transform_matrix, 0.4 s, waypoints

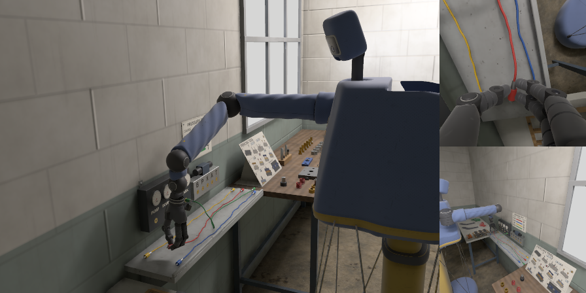R 737 176 67, 13 3 -99, -93 34 -11, 7, tips 0 -15 175, 15 14 177, -15 15 178. Base. Camera -98 1441 841, 42 -88 -24, -91 -42 -4
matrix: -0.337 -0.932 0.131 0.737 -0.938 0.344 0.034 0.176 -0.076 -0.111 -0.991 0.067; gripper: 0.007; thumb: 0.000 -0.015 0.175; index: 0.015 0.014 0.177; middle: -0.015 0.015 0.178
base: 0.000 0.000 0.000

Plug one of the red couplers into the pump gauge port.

matrix: -0.699 -0.682 0.215 0.742 -0.692 0.721 0.035 0.157 -0.179 -0.125 -0.976 0.097; gripper: 0.000; thumb: 0.000 0.017 0.158; index: 0.015 -0.011 0.166; middle: -0.015 -0.012 0.165
